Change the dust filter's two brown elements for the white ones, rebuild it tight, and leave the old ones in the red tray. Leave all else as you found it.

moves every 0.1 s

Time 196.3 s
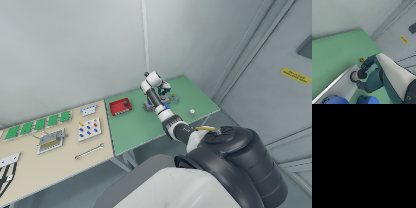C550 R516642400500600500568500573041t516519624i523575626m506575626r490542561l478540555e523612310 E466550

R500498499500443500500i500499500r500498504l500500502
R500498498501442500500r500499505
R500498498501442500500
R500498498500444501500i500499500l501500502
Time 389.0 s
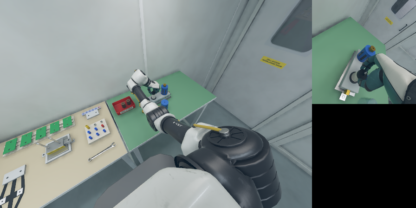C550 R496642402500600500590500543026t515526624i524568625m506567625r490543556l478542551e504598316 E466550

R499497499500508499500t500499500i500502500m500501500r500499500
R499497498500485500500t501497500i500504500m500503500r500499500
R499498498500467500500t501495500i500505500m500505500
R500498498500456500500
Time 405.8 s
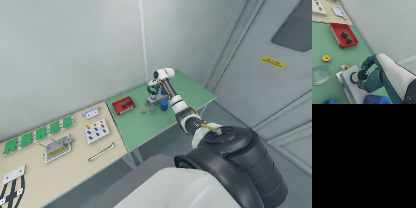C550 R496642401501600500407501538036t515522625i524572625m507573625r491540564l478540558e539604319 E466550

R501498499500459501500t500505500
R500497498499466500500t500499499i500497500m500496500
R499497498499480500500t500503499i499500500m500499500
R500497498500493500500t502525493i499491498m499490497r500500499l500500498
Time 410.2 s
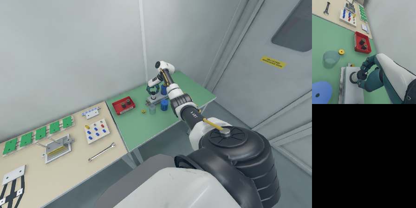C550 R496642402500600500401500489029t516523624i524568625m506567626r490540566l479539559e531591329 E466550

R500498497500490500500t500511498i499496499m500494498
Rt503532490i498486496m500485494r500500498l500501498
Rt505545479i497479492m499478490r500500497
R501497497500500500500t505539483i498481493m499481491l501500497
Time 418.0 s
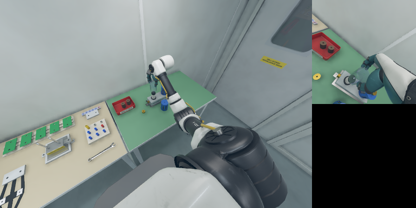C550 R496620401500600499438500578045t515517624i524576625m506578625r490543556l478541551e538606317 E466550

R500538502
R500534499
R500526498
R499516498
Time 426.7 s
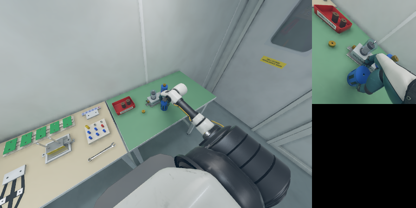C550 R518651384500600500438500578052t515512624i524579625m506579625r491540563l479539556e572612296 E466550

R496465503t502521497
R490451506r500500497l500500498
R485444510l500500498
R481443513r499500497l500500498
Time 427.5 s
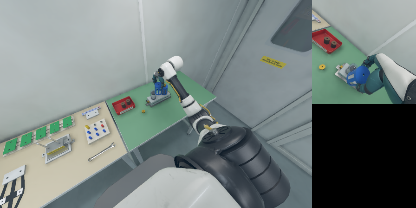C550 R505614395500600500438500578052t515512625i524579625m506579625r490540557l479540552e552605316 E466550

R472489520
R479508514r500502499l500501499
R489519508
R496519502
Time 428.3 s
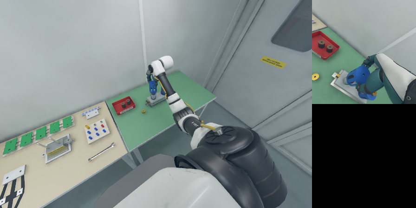C550 R496619402501600500439500579052t515512625i524579625m506579625r490542556l478542551e537606317 E466550

hold
R500498499
hold
R500499499
R500501499501499499500
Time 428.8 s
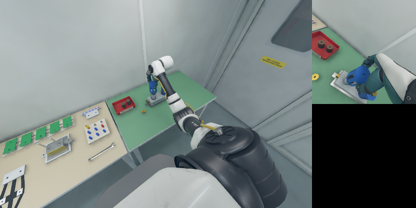C550 R496619402500600500439500579052t515512625i524579625m506579625r490542556l478542551e537606317 E466550

R500504498
R500508498
R500512498
R500518498
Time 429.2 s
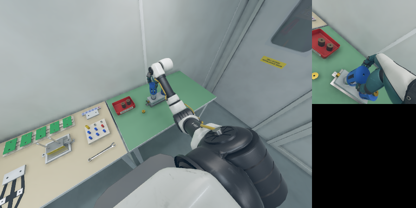C550 R496623402501600501438500578052t515512625i524579625m506579625r490542556l478542551e537607316 E466550

R499524499
R499525499
R500520498
R500511498
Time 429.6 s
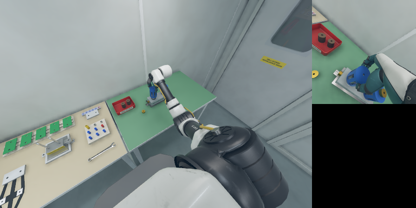C550 R496633402501600500438501578052t515512625i524579625m506579625r490542556l478542551e538610313 E466550

hold
hold
Rt500521497r499501499
hold
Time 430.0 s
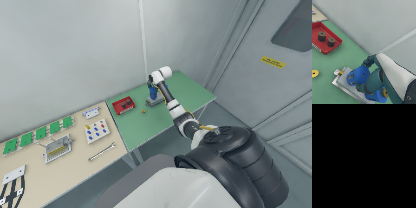C550 R496635402501600501438500578052t515512625i524579625m506579625r490543556l478542551e538610313 E466550

R500498499
hold
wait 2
R500500498
R500502498
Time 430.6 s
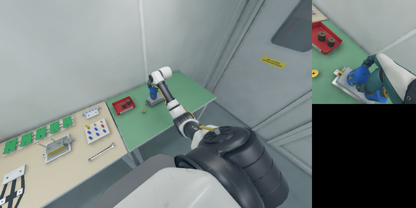C550 R496635402501600501438500578052t514512625i524579625m506579626r489543556l478542551e538610312 E466550

R499504498
R499503499
R499503499
R500503499
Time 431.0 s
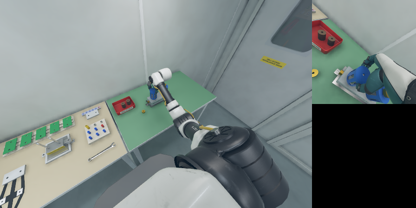C550 R496637402501600501438500578052t514512625i524579625m506579626r489543556l478542551e537611312 E466550

R500503498
R500502498
R499502498
R499503499
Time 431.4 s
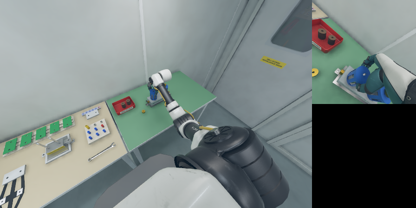C550 R496639402501600501438500578052t514512624i524579625m506579626r489543556l478542551e537611311 E466550

R499502499
R500501498
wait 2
R500498499500500500500
hold
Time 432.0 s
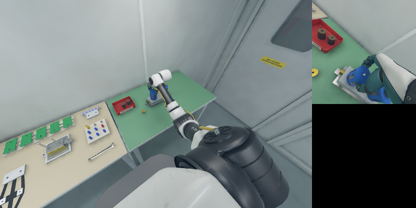C550 R496639402501600501438500578052t514512624i524579625m506579626r489543556l478542551e538611311 E466550

Rt502521497
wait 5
R500500498t501515498i499493499m500492498
R500501498t500504500i500498500m500498500
Rt500499500i500501500m500501500
Rt500497500i500503500m500503500
R500501498499500500500t500495500i500506500m500506500r500500501
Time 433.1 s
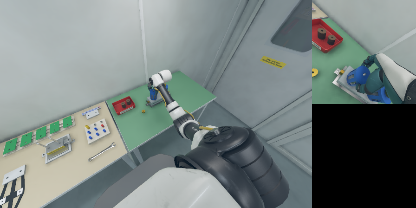C550 R496640402501600501438500578056t515510624i524581625m506581626r489543556l478542551e538611311 E466550

Rt500494500i500508500m500508500r500499502l500499501
Rt500498500i500505500m500505500r500498506l501498505
Rr500499504l500499504
Rr501497504l501499506
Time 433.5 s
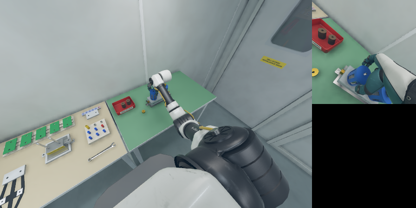C550 R496640402501600500438500578067t515506624i524587625m506587626r490541560l478540554e538611311 E466550

R500497498r500499505
Rl501499504
R500497498r500501503l500500502
hold
Rr500500501
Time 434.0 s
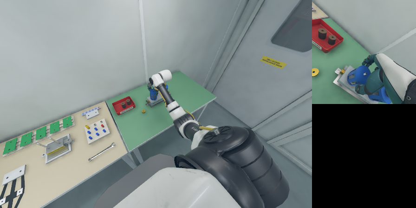C550 R496640402501600500438500578066t515506624i524587625m506587626r490540566l478539559e538611311 E466550

hold
R499492499
R499480499
R498469497t500512500i499488500m500488500
R497464494
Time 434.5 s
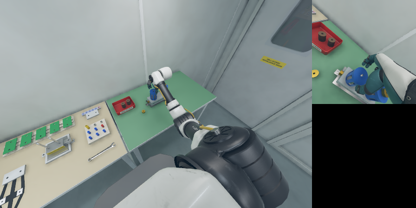C550 R496633402501600500438500578061t515509625i524585626m506585626r490540566l478539560e538610313 E466550

R493472487t500511500i500488500m500488500
R486488479t500503500
R480509470t500502500
R476525465t501502499i500498499m500497499
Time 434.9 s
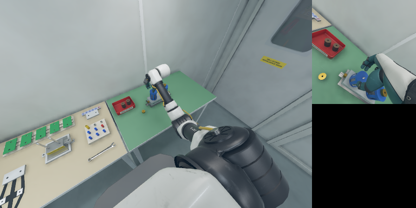C550 R491629394501600501438500578040t515518625i524573625m506573626r490540566l478539560e535613309 E466550

R475535463t501513498i499493499m500493498r500500498l501500498
R475541464t500502500i500501500m500501500r500501500l501500500
R478542467500500501500i500502501r500500501
R480542470m500504501r500500501l500500501
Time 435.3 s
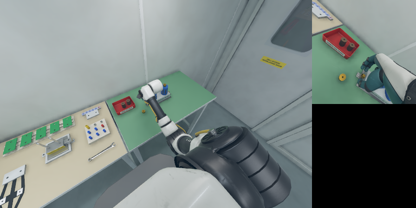C550 R481645380500600500438500579033t515523624i524572625m506572625r490540566l479539559e528622293 E466550

R485535477i500501500
R489527483t500499500
R494515491
hold
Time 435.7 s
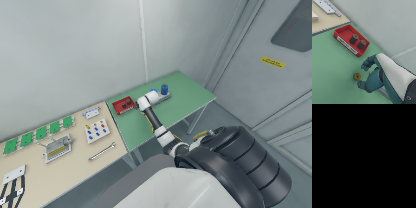C550 R476657373500600500438500578036t515521624i524573625m506573625r490540566l479539560e524625284 E466550

hold
hold
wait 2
R500499500
hold
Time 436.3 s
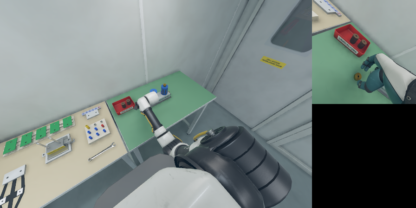C550 R476658373500600500438500579036t515521624i524573625m506573625r490540566l479539560e524625284 E466550

hold
hold
R499509499
R499519499t500506500i500494500m500494500
R499520498t501505499i500498499m500497499
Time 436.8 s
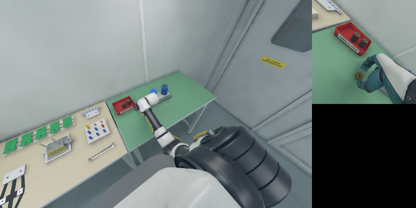C550 R476662373500600500438500578034t515522624i524571625m506572626r490540566l479539560e524625284 E466550

R500514499500500500500t502522495i499490498m500490497r500500498l500500498
R500507499t500503500i500496500m500495500r500500501l500499500
Rt499494501i500498501m500500501r500500501
Rt500511497i499497499m500495498r500501500l501500500
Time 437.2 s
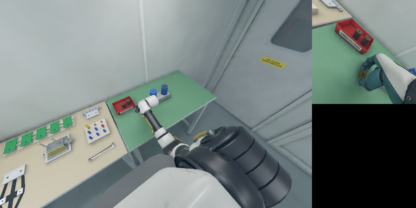C550 R476666373500600500438500578023t516528624i524566625m506567625r490540566l479538559e525625283 E466550

Rt503532487i498487495m499485493r500500497l501501498
Rt506547474i497478491m499478489
R500491499500498500500t506543475m499478489r500500497l501500497
R500477499500493500500t505541477i497478491m498476489r500500497
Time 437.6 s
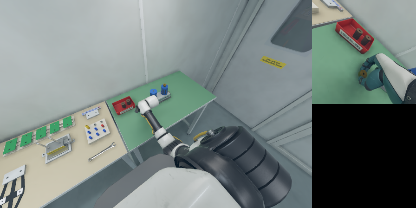C550 R476665373500600500437500578017t516533623i523565624m508566624r490540563l479539557e525625283 E466550

R502461504500484500500t503534483i498481493m498479491r500500497l500500498
R507449511500473500500t502532485i499482494m501481492r500500497l500500498
R514444520500466500500t501534482i499480492m505481491r500500497l500500498
R520444528500462500500t500537481m500479490l500501498
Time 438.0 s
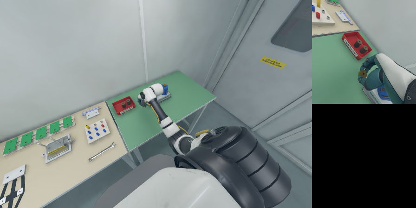C550 R479647378501600501415500552016t519533623i524564624m505565625r490540560l479539554e532620298 E466550

R524451533499462500500t500535482i497481493m500480490r500501497l500501498
R526456538499463500500t499533484i497483494m502481491l500501498
R525465536499467501500t499530486m503482492
R522475531500474501500t498529487i497485495m501483492r499501499l500501499
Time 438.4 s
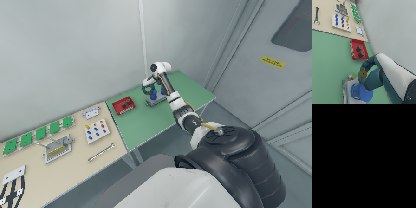C550 R489630392501600500400501503016t517533623i524563624m506566625r490541557l479541552e536601322 E466550

R519486525500480500500t499528487i498486495
R515494519500483500500t499527489i498488496m500484493r500501499
R510502512500486500500t500525490i498489497r500502499
R505506505501491500500
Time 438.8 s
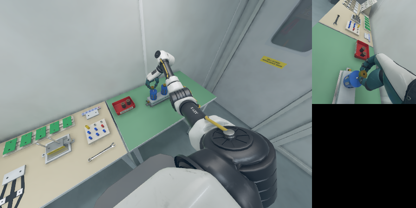C550 R496628401500600499403500477017t514532623i524562624m506566625r490542556l478541551e530585332 E466550

R501504500501496500500t501525490i498491497m500484493
Rt502523491i498492497m500485494
Rt502522492i498493497m500486494
hold
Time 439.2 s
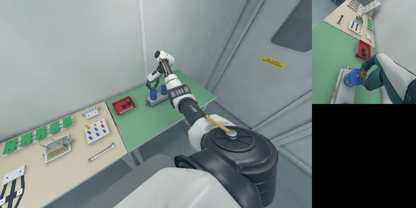C550 R496629402500600500404500474017t513532623i524562624m507566625r490543556l478541551e529583333 E466550

R500498498t502523491i498492497m499485493
Rt503526490i498490497m499484493
R501498497t504529487i498488496m499482491
R502498495t504532485i498487495m500481490
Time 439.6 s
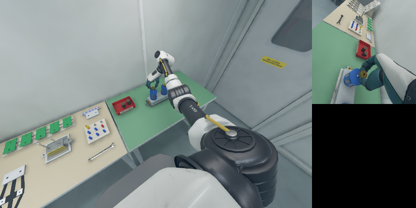C550 R496630402500600500403500474017t514532623i524562624m506566625r490543556l478541551e529583333 E466550

R503499495t504532486m500481491
R502501496
R501503497t505532485
R500503498t505531486i497489496m498482492
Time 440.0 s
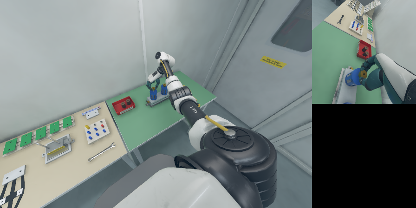C550 R497631401500600500403500474017t514532623i524562624m507566625r490543556l478541551e530585332 E466550

R499502498t504529487
R499502498t504528488i498489496m499483492
R500503498
R500503498
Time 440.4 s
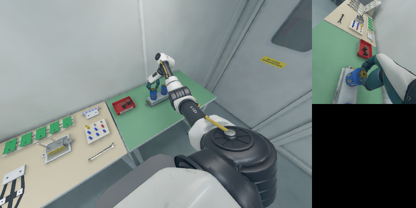C550 R497633401500600500403500474017t515532623i524562624m506566625r490543556l478541551e530585332 E466550

R500501498
hold
R500498498
Rt504529487m499482492
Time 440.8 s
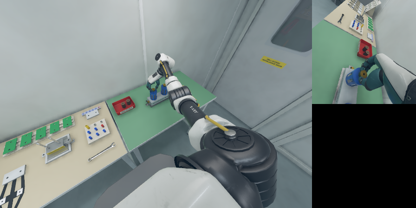C550 R497633401500600500403500474017t515532623i524562624m506566624r490543556l478541551e529585333 E466550

hold
hold
hold
hold
R499498499500513499500
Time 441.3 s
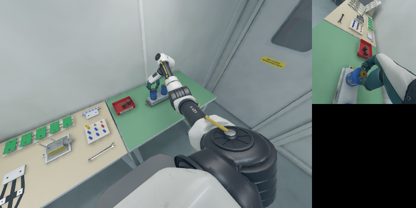C550 R497633401500600500403500474017t515532623i524562624m505566624r490543556l478541551e530585333 E466550

R498499499500526499500t503527489i497489496m500484493
R498499498501532500500t501526489i497489496
R498499499501537501500
R498499499500544500500t501525490i498490497m501485494
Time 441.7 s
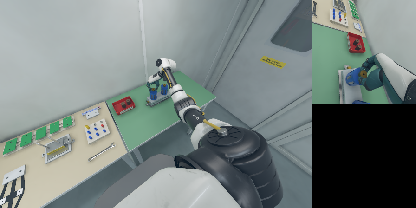C550 R497633401500600500401500516017t516532623i523563624m505565624r490543556l478541551e538598325 E466550

R498499499500550500500
R498499499501553500500
R498499499501555500500t501525490m499486494
R499499499500557500500
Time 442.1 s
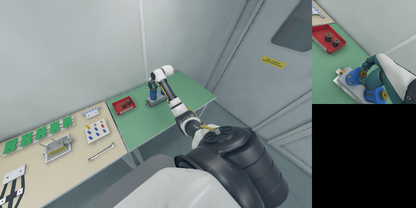C550 R496633401500600500438500579017t516532623i523563624m506566624r490543556l478541551e538610313 E466550

R499499500500557500500t500524490
R499499500501558499500
R500499500500557499500t501525490m500485494
R500499499500557499500t501527489i498489496
